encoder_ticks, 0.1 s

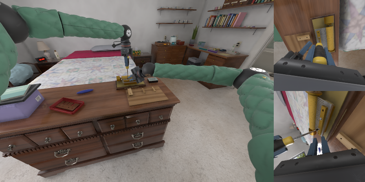R joints 91 45 -92 116 56 -43 -46, 803 -22 114, 60 56 -58, -42 -39 -82, 14. L joints 118 19 -113 80 119 -83 130, 859 -2 214, 0 0 -100, 97 -25 0, 29. Torso joints 449. Base. Head -6 35. Camera 143 -9 461, 81 -8 -58, -10 -100 0
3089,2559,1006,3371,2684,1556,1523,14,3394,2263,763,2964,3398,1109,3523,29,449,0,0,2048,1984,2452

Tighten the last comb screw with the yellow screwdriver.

3089,2559,1006,3370,2685,1556,1522,14,3382,2267,778,2965,3384,1101,3335,0,449,0,0,2048,1984,2452
